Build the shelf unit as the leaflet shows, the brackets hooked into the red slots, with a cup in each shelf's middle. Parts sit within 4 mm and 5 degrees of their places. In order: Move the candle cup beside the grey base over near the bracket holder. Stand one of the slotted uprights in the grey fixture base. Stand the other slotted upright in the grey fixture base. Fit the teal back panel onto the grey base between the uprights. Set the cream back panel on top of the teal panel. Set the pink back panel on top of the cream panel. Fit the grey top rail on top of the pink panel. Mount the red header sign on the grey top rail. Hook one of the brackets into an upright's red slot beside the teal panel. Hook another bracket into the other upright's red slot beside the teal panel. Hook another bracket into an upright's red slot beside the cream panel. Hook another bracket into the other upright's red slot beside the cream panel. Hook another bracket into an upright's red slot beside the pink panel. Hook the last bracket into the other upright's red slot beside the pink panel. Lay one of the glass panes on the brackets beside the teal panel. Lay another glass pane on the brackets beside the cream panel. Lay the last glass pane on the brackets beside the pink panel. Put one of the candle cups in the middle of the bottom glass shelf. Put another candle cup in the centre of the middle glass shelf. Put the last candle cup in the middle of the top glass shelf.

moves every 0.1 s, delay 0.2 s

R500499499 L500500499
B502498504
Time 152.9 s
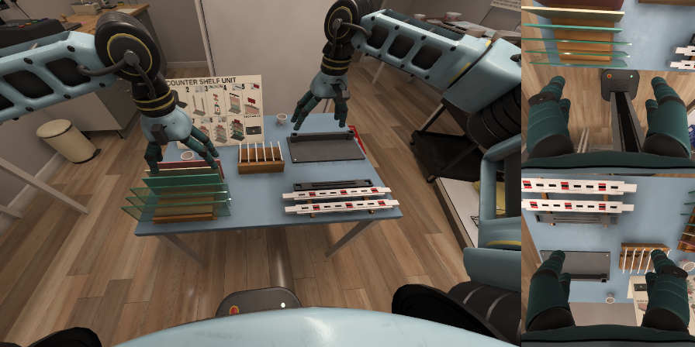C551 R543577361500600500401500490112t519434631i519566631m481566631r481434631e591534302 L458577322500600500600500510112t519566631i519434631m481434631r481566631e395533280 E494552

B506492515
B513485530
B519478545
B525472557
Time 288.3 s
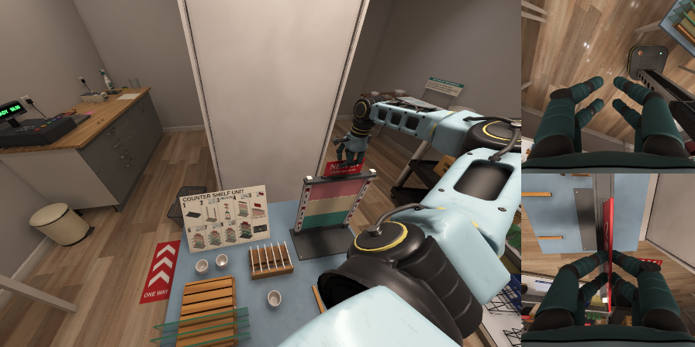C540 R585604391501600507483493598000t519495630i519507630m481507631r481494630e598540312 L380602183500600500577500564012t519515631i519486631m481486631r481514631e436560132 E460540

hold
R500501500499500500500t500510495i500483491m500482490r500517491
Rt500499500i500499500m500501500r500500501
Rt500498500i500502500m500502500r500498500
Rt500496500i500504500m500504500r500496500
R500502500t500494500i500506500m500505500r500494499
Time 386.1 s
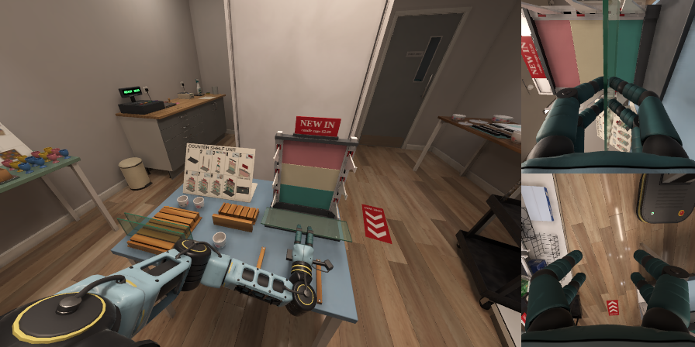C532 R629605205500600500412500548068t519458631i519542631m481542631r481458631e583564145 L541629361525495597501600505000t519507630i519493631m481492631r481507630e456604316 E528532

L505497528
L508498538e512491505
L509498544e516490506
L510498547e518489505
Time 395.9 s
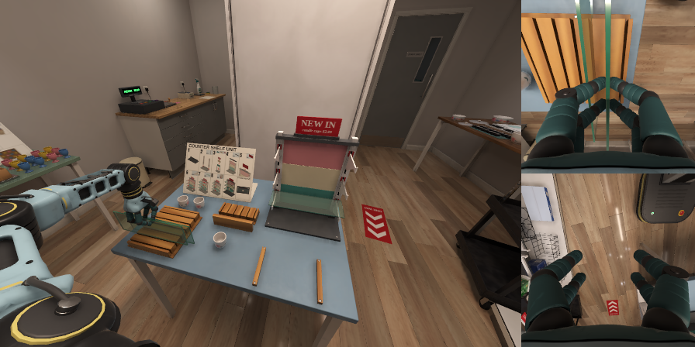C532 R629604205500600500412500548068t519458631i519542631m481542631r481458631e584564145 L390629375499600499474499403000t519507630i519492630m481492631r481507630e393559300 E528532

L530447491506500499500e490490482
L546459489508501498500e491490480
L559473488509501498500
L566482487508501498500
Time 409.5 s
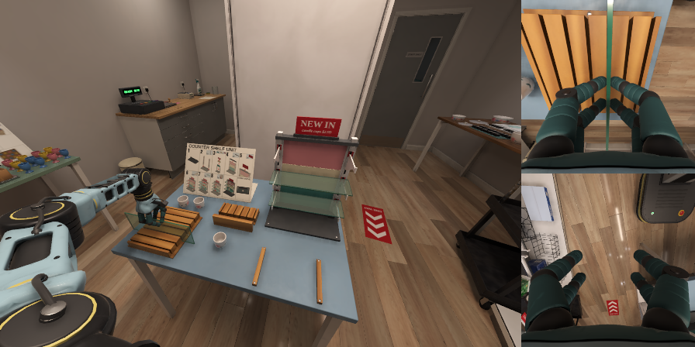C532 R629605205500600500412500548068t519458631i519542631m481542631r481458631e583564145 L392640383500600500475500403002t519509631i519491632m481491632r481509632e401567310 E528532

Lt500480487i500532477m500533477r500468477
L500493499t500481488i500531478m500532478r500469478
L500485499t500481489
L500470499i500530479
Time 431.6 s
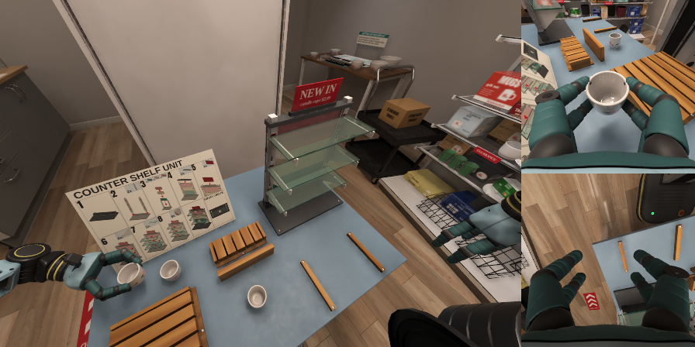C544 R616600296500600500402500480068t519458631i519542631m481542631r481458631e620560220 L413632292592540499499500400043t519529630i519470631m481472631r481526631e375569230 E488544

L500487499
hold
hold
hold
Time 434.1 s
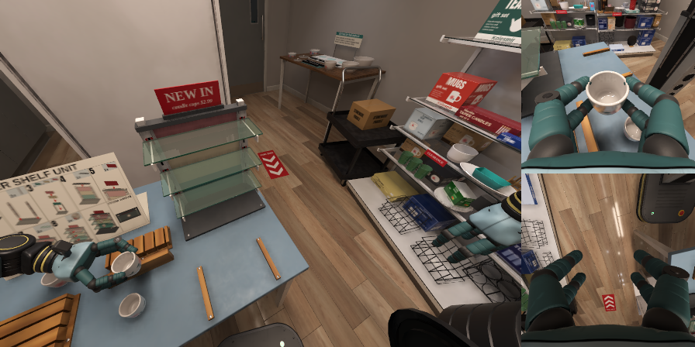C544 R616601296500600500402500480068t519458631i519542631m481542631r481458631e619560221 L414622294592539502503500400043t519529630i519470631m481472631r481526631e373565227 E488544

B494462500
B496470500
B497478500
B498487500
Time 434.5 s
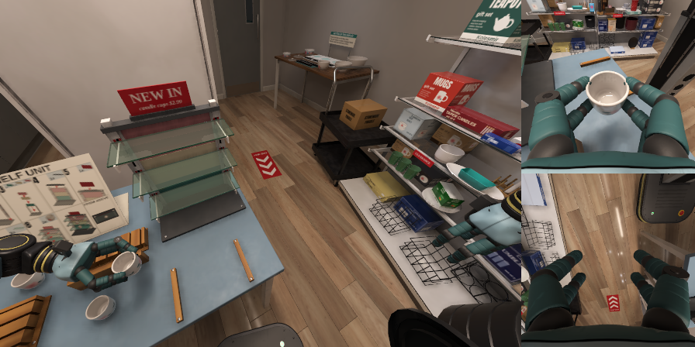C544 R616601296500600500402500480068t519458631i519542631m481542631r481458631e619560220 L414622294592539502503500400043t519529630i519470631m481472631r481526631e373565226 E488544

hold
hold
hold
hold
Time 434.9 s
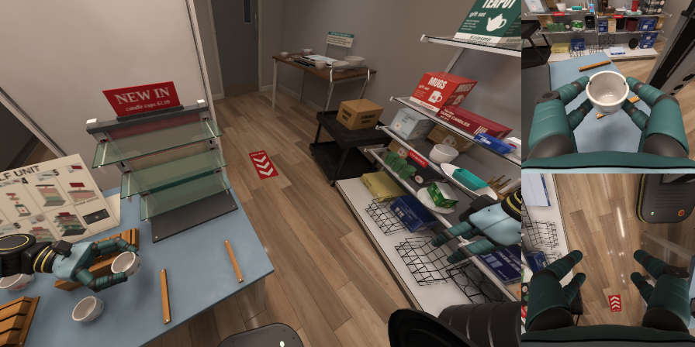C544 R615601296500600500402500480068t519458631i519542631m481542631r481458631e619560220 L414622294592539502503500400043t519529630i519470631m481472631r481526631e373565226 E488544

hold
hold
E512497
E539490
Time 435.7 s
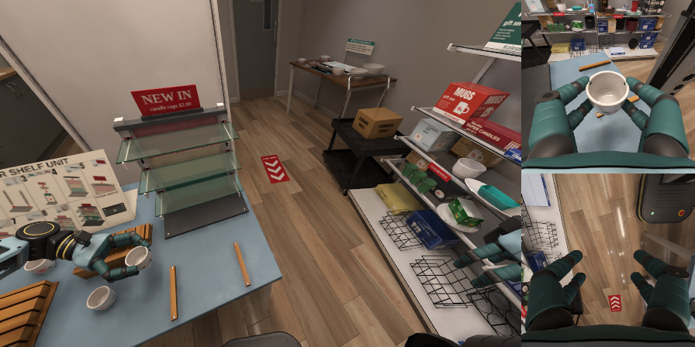C542 R623601280500600500400500492068t519458631i519542631m481542631r481458631e617560205 L423623304592539491490500400043t519529630i519470631m481472631r481526631e374565242 E495542

E559485
hold
hold
hold
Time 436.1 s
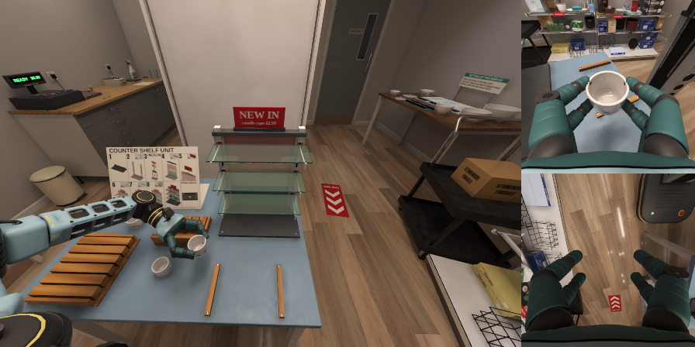C536 R632603229500600500405500531068t519458631i519542631m481542631r481458631e598562162 L456625328581539456453500412043t519529630i519470631m481472631r481526631e387567289 E518537

hold
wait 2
L512502500
L525504502
L543508504
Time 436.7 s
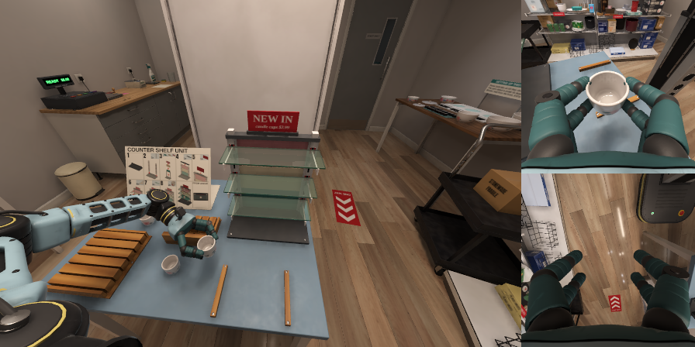C536 R631603224500600500406500535068t519458631i519542631m481542631r481458631e595562158 L460625330579539453449500414043t519529630i519470631m481472631r481526631e390567294 E520536

L555510506500499500500
L563513506501496500500
L565514505501491500500
L563516503501486500500
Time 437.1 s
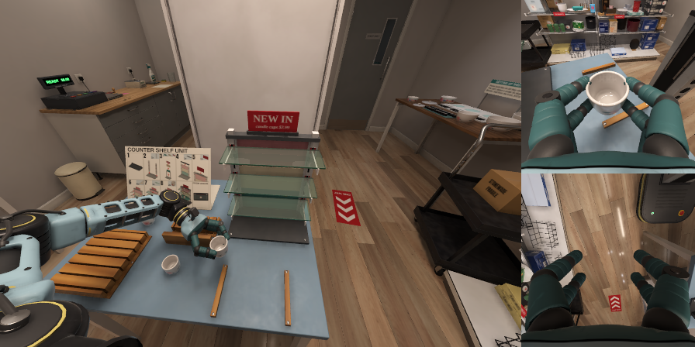C536 R631603224500600500406500535068t519458631i519542631m481542631r481458631e595562158 L472627331579539453449499414043t519529630i519470631m481472631r481526631e394571298 E520536

L558516501500481500500
L549515499500478500500
L539514497500476500500
L528512496501476500500
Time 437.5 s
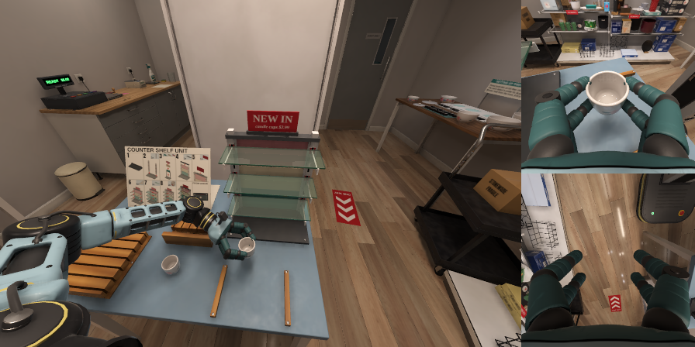C536 R631603224500600500406500535068t519458631i519542631m481542631r481458631e594562158 L493633333584539463460500408043t519529630i519470631m481472631r481526631e399577303 E520536

L520510496501475500500
L513509495501475500500
L509508495500475500500
L505507494500476500500
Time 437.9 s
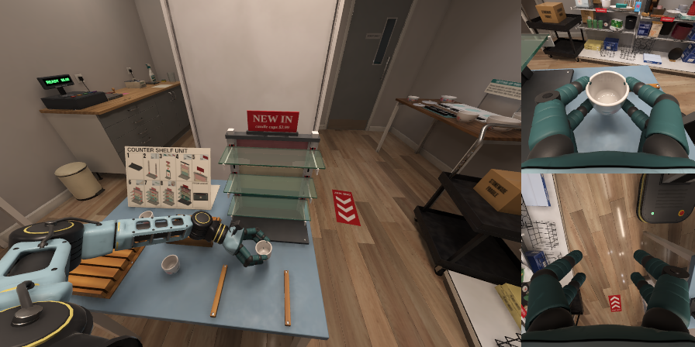C536 R631603224500600500406500535068t519458631i519542631m481542631r481458631e594562158 L504637332591539486485500401043t519529630i519470631m481472631r481526631e399580301 E520536

L503506494500476500500
L500505495500476500500
L499504495500476500500
L497503495500476500500
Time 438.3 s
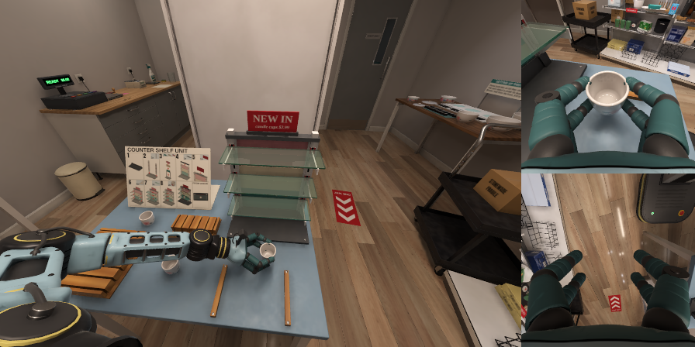C536 R631603224500600500406500535068t519458631i519542631m481542631r481458631e594562158 L507640332591539512513500401043t519529630i519470631m481472631r481526631e396582296 E520536

L496502496500476500500
L495501497501476500500
L494499498501476500500
L494498500501476500500t500489498i500521494m500521493r500482495
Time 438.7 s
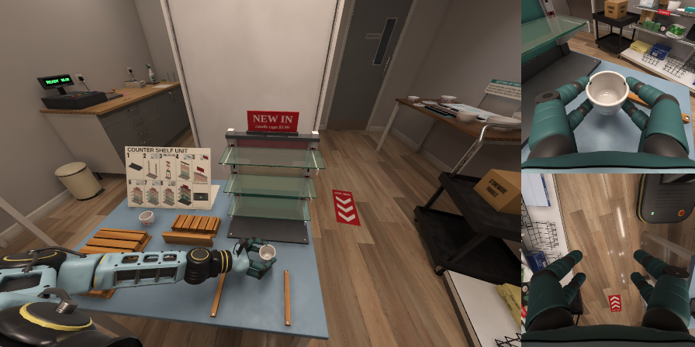C536 R631603224500600500406500535068t519458631i519542631m481542631r481458631e595562158 L507641331585540536539499408043t519529630i519470631m481472631r481526631e394588289 E520536

L494496501500476500500
L495495502500476500500
L496493503500476499500
L496492505501476499500
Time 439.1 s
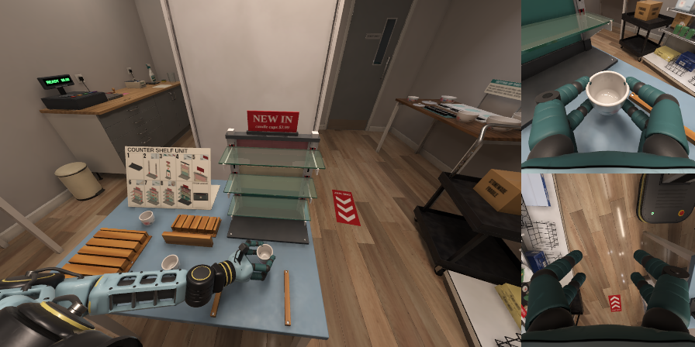C536 R631603224500600500406500535068t519458631i519542631m481542631r481458631e595562158 L504641331572540558563500422042t519529630i519470631m481472631r481526631e395595283 E520536

L497490507501476500500
L498488509500477500500
L500486512500477500500
L502483515500476500500
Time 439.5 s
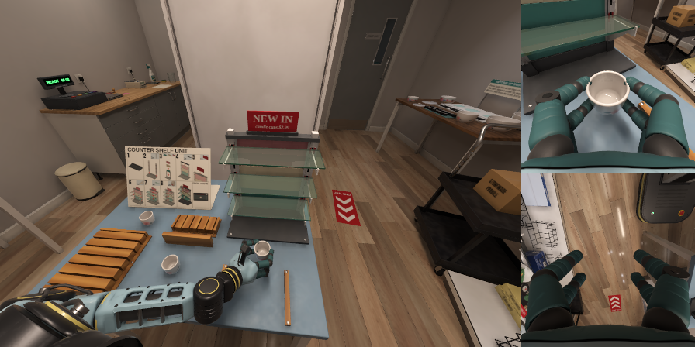C536 R631603224500600500406500535068t519458631i519542631m481542631r481458631e594562158 L503638333554539575581500442042t519529630i519470631m481473631r481526631e399603278 E520536

L505479520501476500500
L509473526501476500500
L513469532500477500500
L515469532500482500500
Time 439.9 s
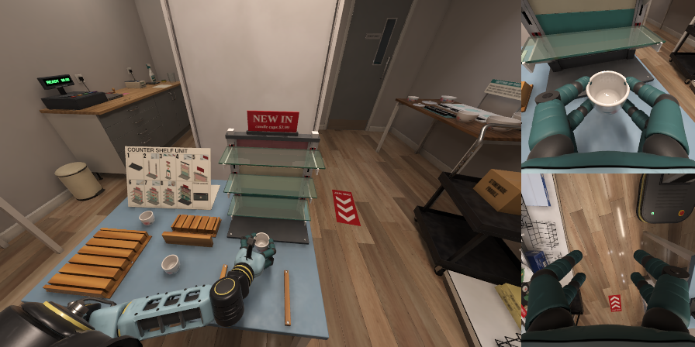C536 R631603224500600500406500535068t519458631i519542631m481542631r481458631e594562158 L502633338531539586594500466042t519529630i519470631m481473631r481526631e410613276 E520536

L514472528500487500500
L509481518
L504489509500496499500
hold
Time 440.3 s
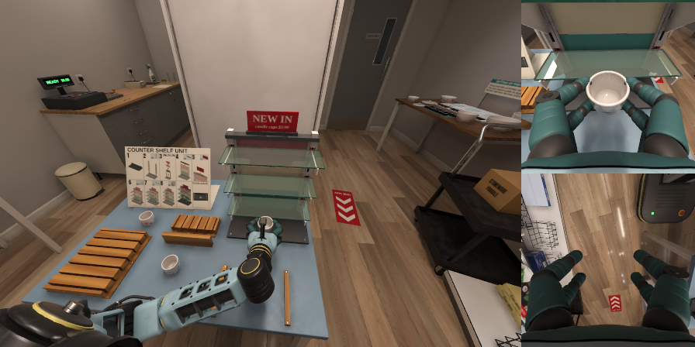C536 R631603224500600500406500535068t519458631i519542631m481542631r481458631e594562158 L506624349511539591599501487042t519529630i519470631m481473631r481526631e428620280 E520536

hold
hold
hold
L500500506
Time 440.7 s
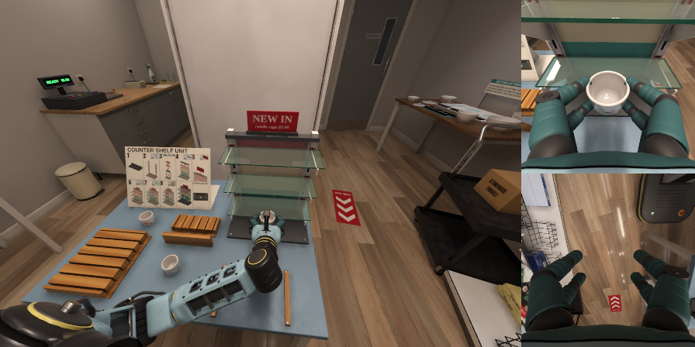C536 R631603224500600500406500535068t519458631i519542631m481542631r481458631e594562158 L508621351508539592600500491042t519529630i519470631m481473631r481526631e432621281 E520536

L500501513
L501502521499500500500
L501503527498500501500
L502501531e507494517
L502501533
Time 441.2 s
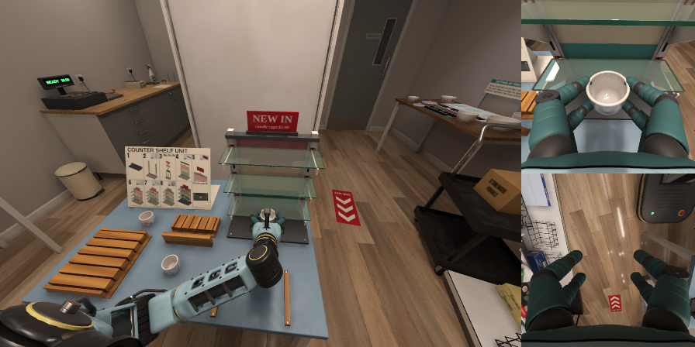C536 R631603224500600500406500535068t519458631i519542631m481542631r481458631e594562158 L508622354508540591600500491042t519529630i519470631m481473631r481526631e433621283 E520536

L502500533
L502501533
L502501531500501499500
L502502528
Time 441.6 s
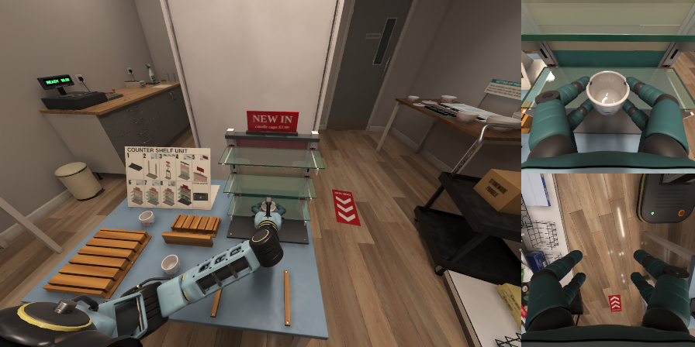C536 R631603224500600500406500535068t519458631i519542631m481542631r481458631e594562158 L509622365508541591600501491042t519529630i519470631m481473631r481526631e436619288 E520536

L500503519
L499505510
L499504503500500500500
hold
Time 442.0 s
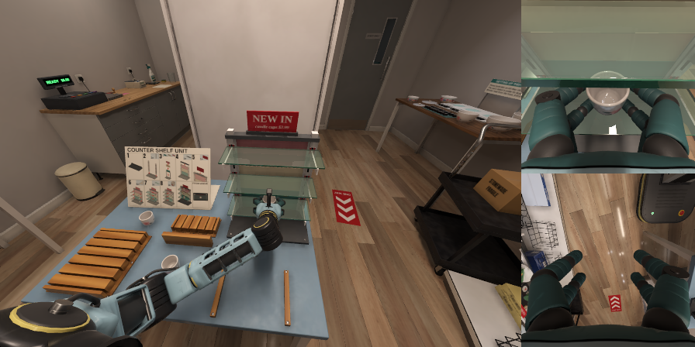C536 R631603224500600500406500535068t519458631i519542631m481542631r481458631e594562158 L510623375508541591600500491042t519529630i519470631m481473631r481526631e439617292 E520536

L499501499
hold
hold
hold
Lt500491499i500515497m500515496r500485497
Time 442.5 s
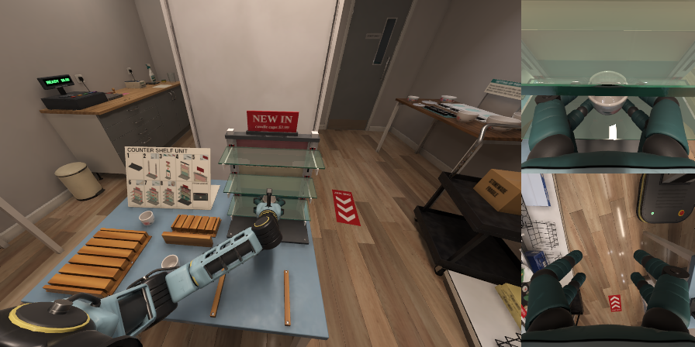C536 R631603224500600500406500535068t519458631i519542631m481542631r481458631e594562158 L510624376508541591600500491042t519529630i519470631m481473631r481526631e439617292 E520536

Lt500497500i500505499m500505499r500495499
Lt500501500i500499500m500499500r500501500
Lt500503500i500497500m500497500r500503500
Lt500505500i500495500m500495500r500505500
Lt500512500i500488500m500487500r500515500
Lt500509500i500491500m500489500r500512500
hold
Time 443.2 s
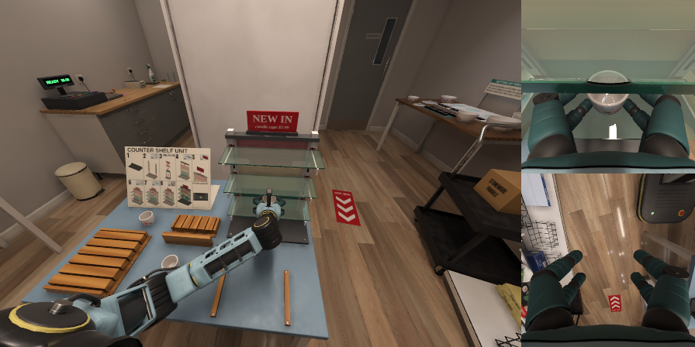C536 R631603224500600500406500535068t519458631i519542631m481542631r481458631e594562158 L510625376508541591600500491051t519533631i519467631m481469631r481530631e439617292 E520536

Li500498500
Lr500501500
L499499498
L498499492
L497498483
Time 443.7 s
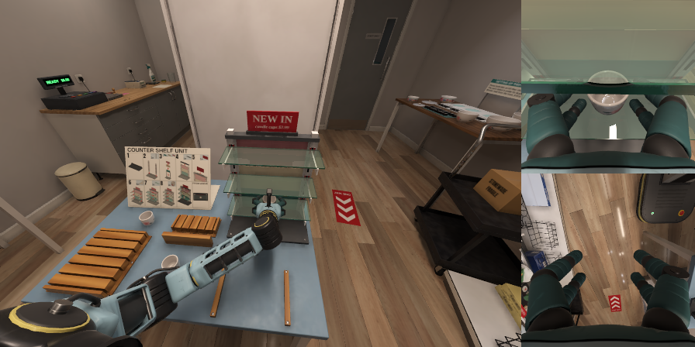C536 R631603224500600500406500535068t519458631i519542631m481542631r481458631e594562158 L510625376508541591600500491066t519541631i519459631m481459631r481541631e439617292 E520536

L496497472
L495497463t500501500i500499500m500498500r500502500
L494497458e488506484
L492497455500498499500e488506482
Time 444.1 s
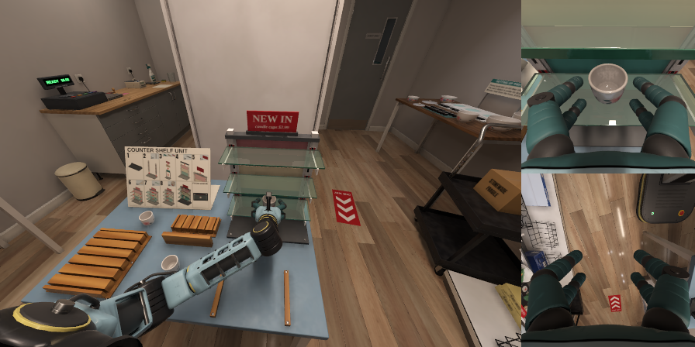C536 R631603224500600500406500535068t519458631i519542631m481542631r481458631e594562158 L510624370508541591600500491066t519541631i519459631m481459631r481541631e437618290 E520536

L482500453500492497500e487507476
L470505451501485495500e486509469
L459511450502480495500e485509464
L453515451502477495500e485507463
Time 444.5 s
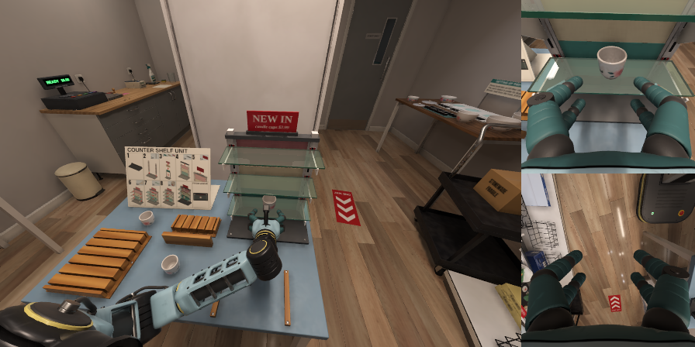C536 R631603224500600500406500535068t519458631i519542631m481542631r481458631e594562158 L506624355505541591600499495067t519542631i519458631m481458631r481543631e433620283 E520536

L450519455502475496500e485505463
L449523459502474497500e485502465
L446526464502474498500e486500466
L444527468502474500500e489500457
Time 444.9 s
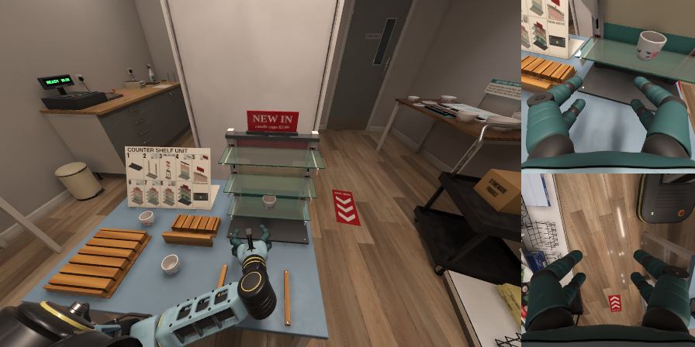C536 R631603224500600500406500535068t519458631i519542631m481542631r481458631e594562158 L491629340485540591598493519068t519542631i519458631m481457631r481543631e427622272 E520536

L441527473501474501500e494500449
L439526477500474502500e498498446
L436524481499474502500e499496453
L434521485498475503500e501494459
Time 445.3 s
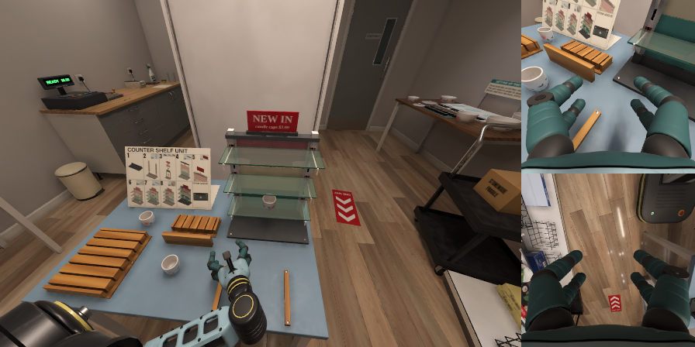C536 R631603224500600500406500535068t519458631i519542631m481542631r481458631e594562158 L472637330461539583589491546068t519542631i519458631m481457631r481543631e423622259 E520536

L433518489497475504500e502494466
L433515492497476504500e502495474
L441511494497478503500e505497480
L452508496497482503500e509499483
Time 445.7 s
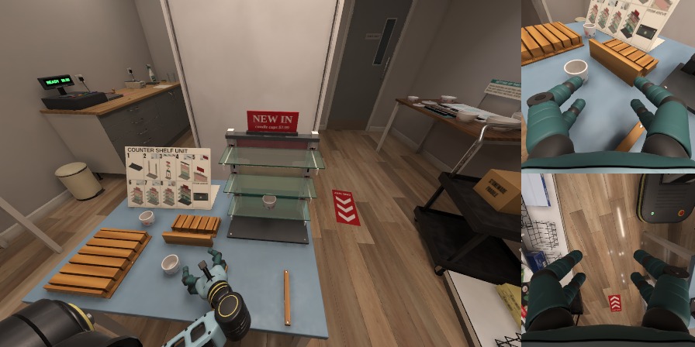C536 R631603224500600500406500535068t519458631i519542631m481542631r481458631e594562158 L451644325438539568573495568068t519542631i519458631m481457631r481543631e422621244 E520536

L470504497e509500488
L484502498498494501500
L494501499
hold
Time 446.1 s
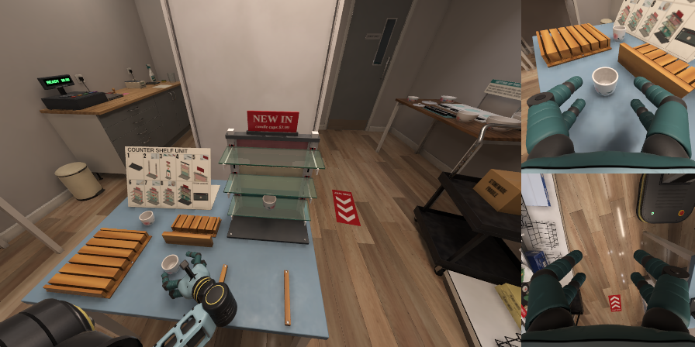C536 R631603224500600500406500535068t519458631i519542631m481542631r481458631e594562158 L436646323426539555559499580068t519542631i519458631m481457631r481543631e424620238 E520536

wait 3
L499501501
L499501502
hold
L499501501
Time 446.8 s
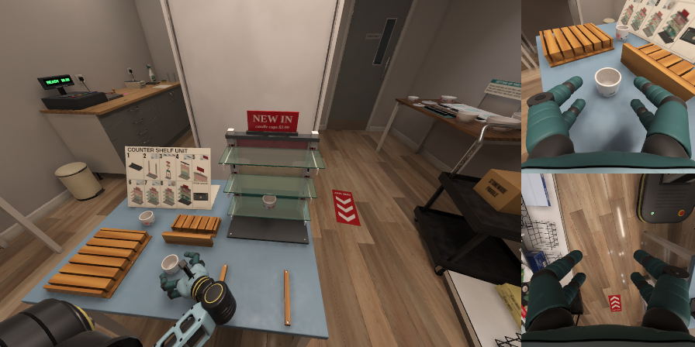C536 R631603224500600500406500535068t519458631i519542631m481542631r481458631e594562158 L435646323425539554558500581068t519542631i519458631m481457631r481543631e425620238 E520536

hold
hold
L495505503
L491509506
L484514510
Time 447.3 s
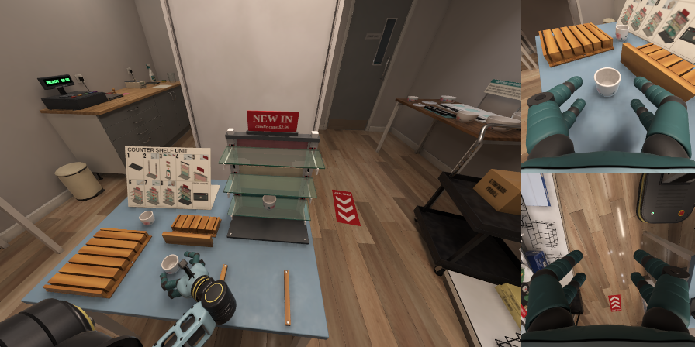C536 R631603224500600500406500535068t519458631i519542631m481542631r481458631e594562158 L435647324425539554558500581068t519542631i519458631m481457631r481543631e425620238 E520536

L480517512
L478518514
L478517514
L481514513
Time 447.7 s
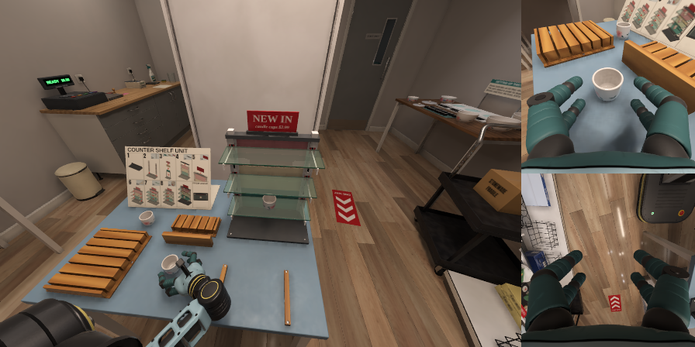C536 R631603224500600500406500535068t519458631i519542631m481542631r481458631e594562158 L430651327425539554558500581068t519542631i519458631m481457631r481543631e424620239 E520536

L484511510
L489507507
hold
hold
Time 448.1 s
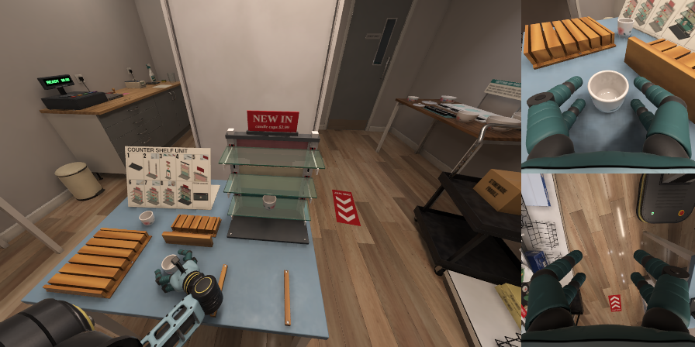C536 R631603224500600500406500535068t519458631i519542631m481542631r481458631e594562158 L424656331425539553558500581068t519542631i519458631m481457631r481543631e422620241 E520536

Lt500494500i500506500m500506500r500495500
hold
hold
Lt500495500i500505500m500505500r500495500
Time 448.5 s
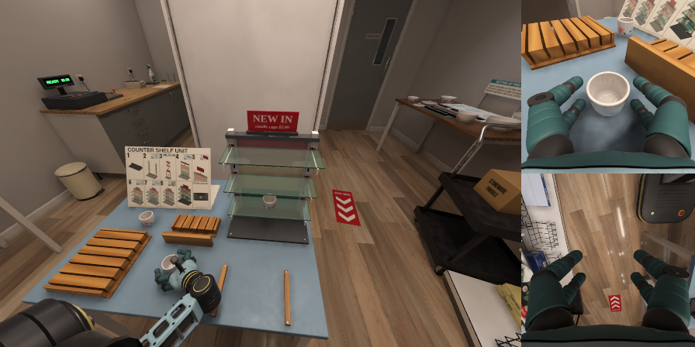C536 R631603224500600500406500535068t519458631i519542631m481542631r481458631e594562158 L424656331425539554558500581063t519539631i519460631m481459631r481541631e421620241 E520536

Lt500495500i500505500m500505500r500495500
Lt500495500i500505500m500505500r500495500
Lt500495500i500505500m500505500r500495500
Lt500495500i500505500m500505500r500495500
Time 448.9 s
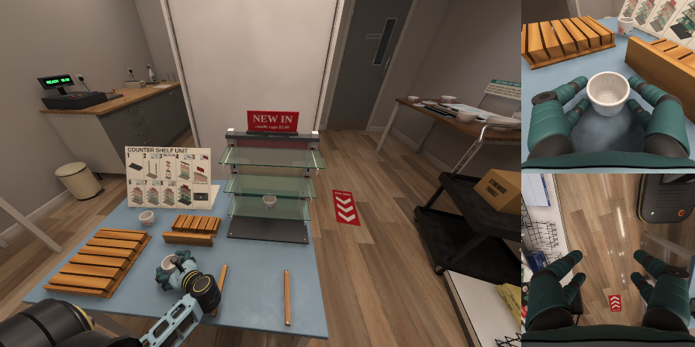C536 R631603224500600500406500535068t519458631i519542631m481542631r481458631e594562158 L424656331425539554558500581051t519533631i519466631m481465631r481536631e421620241 E520536

Lt500500501i500505500m500505500r500495500
Lt500501500i500499500m500505500r500495500
Li500499500m500499500r500495500
Lr500495500
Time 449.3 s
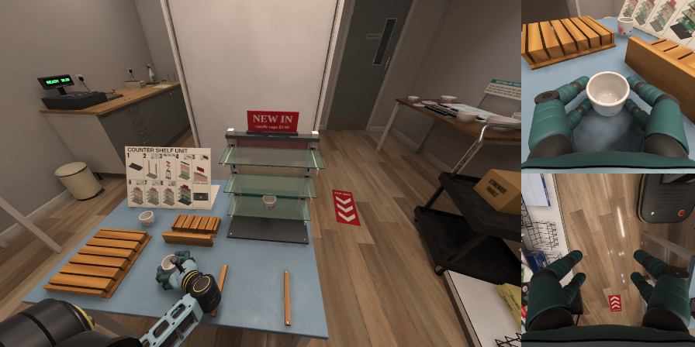C536 R631603224500600500406500535068t519458631i519542631m481542631r481458631e594562158 L424656331425539554558500581046t519531631i519469631m481470631r481530631e421620241 E520536

Lt500495499i500508499m500507499r500493499
Lt500490498i500516497m500516497r500486496
Lt500486497i500523494m500523494r500480493
L500495500
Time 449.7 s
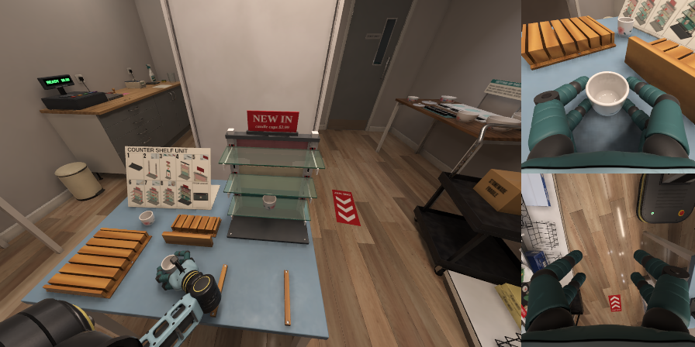C536 R631603224500600500406500535068t519458631i519542631m481542631r481458631e594562158 L424656331425539554558500581045t519530631i519469631m481470631r481527631e421620241 E520536

L501487500r500481494e496498501
L504475502e496499503
L509466505500501500500
L521461512500504500500
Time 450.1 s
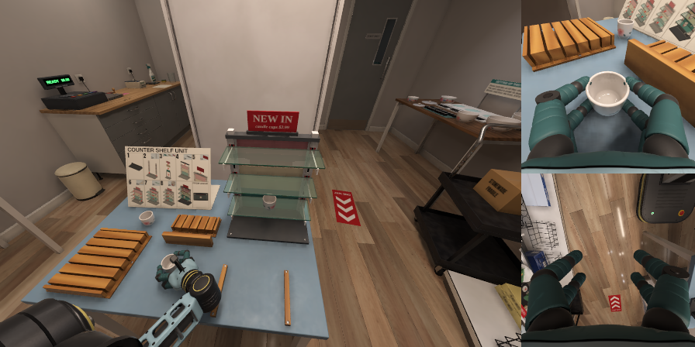C536 R631603224500600500406500535068t519458631i519542631m481542631r481458631e594562158 L424654331425539554558500581042t519528630i519470631m481472631r481526631e421620241 E520536

L535460517500507500500
L546462519501510500500
L552464517501512501500
L556467513500514501500e519509522
